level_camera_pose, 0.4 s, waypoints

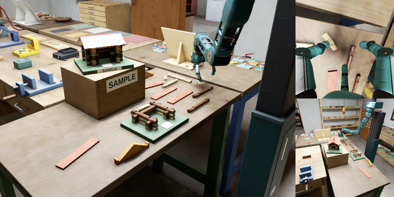R 334 575 1491, 34 94 -3, 44 -18 -88, 84, tips 0 -51 152, 44 25 152, -44 25 152. Base. Camera 648, 0 44 90, 100 -1 0
R584644623534594497544482412084t500500500i500500500m500500500 B500500500

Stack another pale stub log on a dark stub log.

R584646623534594498543483412085i501500500
